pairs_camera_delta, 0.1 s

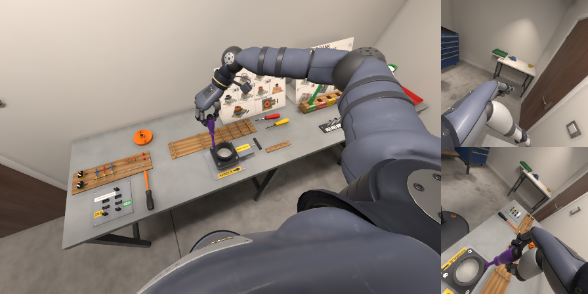R -41 -102 633, 1 54 84, -87 42 -26, 20, tips 15 27 124, 24 65 126, 6 59 125, -10 43 56, -22 42 51. L -506 -1 181, -65 -15 74, 63 -65 42, 96, tips 15 12 123, 21 -106 124, 4 -106 125, -13 -107 122, -28 -104 102. Base. Head -22 57. Camera 1615, 0 -54 -84

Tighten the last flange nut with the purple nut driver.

R: position x=+0 y=+0 z=+0 rotation rx=+0.1 ry=+0.1 rz=+0.1 grip=-15 thumb thumb_x=+1 thumb_y=+22 thumb_z=-7 index index_x=-2 index_y=-15 index_z=-5 middle middle_x=+0 middle_y=-7 middle_z=-3 ring ring_x=+0 ring_y=+0 ring_z=+0 little little_x=+1 little_y=-1 little_z=+0 | L: position x=+0 y=+0 z=+0 | base forward=+0 left=+0 turn_left=+0.0 | head pan=+0.1 tilt=-0.1
